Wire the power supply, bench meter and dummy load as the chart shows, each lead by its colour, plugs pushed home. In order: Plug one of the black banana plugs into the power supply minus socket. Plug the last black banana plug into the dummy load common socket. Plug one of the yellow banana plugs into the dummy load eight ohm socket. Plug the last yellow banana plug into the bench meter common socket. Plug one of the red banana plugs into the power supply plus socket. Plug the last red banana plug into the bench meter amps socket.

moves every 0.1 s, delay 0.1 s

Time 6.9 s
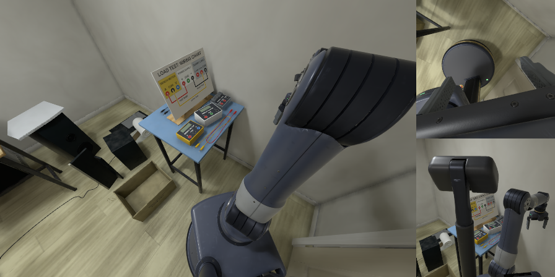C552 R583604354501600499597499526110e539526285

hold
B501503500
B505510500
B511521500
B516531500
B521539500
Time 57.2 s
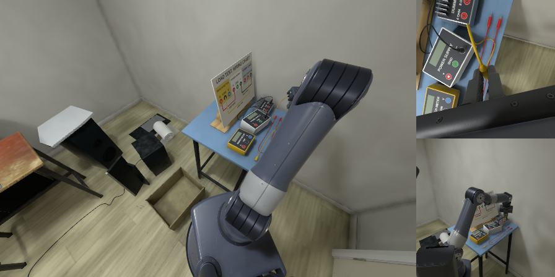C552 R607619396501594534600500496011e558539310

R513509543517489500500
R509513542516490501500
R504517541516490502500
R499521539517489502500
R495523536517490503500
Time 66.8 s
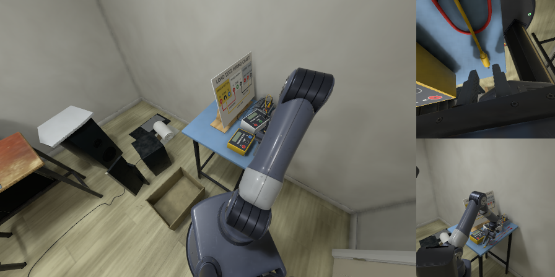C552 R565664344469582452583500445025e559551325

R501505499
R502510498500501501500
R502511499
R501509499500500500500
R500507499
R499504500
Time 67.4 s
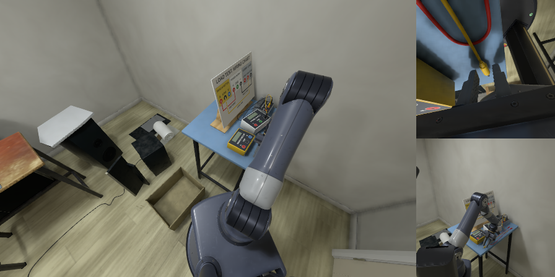C552 R566668344468582452583500444025e561553327

R500502500
hold
R500502500501500500475
hold
hold
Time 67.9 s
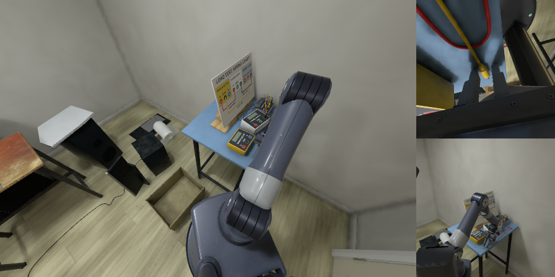C552 R566669344468582452583500444017e561554328

hold
hold
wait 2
R498496501503497499500
R498492502506493497500
R499492501509490494500
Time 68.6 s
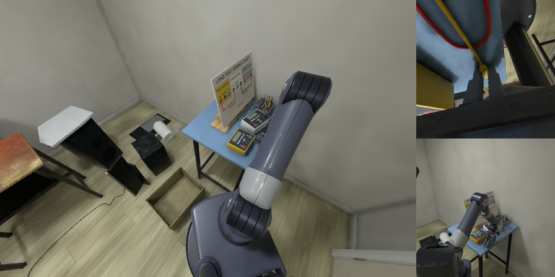C552 R566669344469583453584500446011e560553327

R500495500512488493500
R501496500513488494500
R501496501513487495500
R501495501513487495500
R501494501514488495500
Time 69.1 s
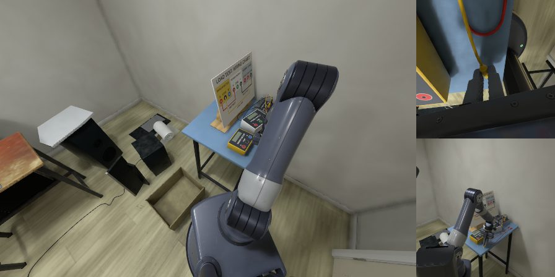C552 R566666345487594467594501466011e553543319

R500492502515488496500
R499491503515487497500
R499490504514488498500
R499489505514488498500
R499488505515488499500
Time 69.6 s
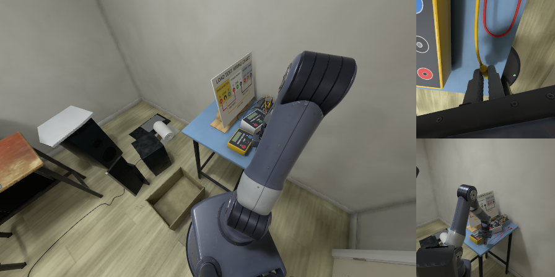C552 R566662347499600492599501489011e547535307

R498488506515488500500
R498487507515489500500
R497486508515489501500
R496486508516488502500
R495487509516488502500
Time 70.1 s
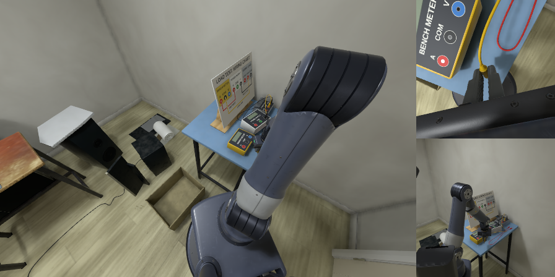C552 R565655350497598520599500512011e543529296

R494488509515489503500
R494489510514489504500
R493489511515488505500
R492491511515489505500
R492493511515489505500
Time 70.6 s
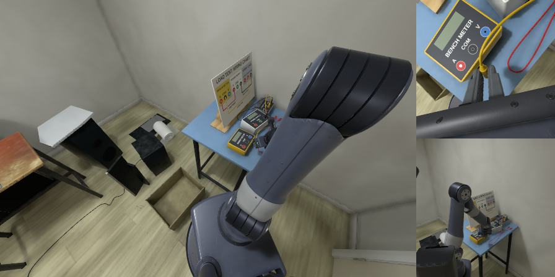C552 R561649356483588545594501533011e544528291

R491494512515489506500
R491496512515489507500
R492498511514489508500
R492500510513490508500
R492501509512492507500
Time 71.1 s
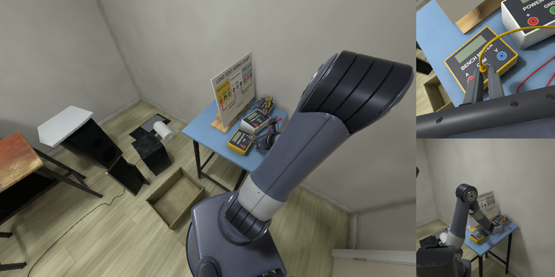C552 R556646362463570561586501552011e552531296

R492503509508494505500
R492505509505496503500
R494504505
R498501501
hold
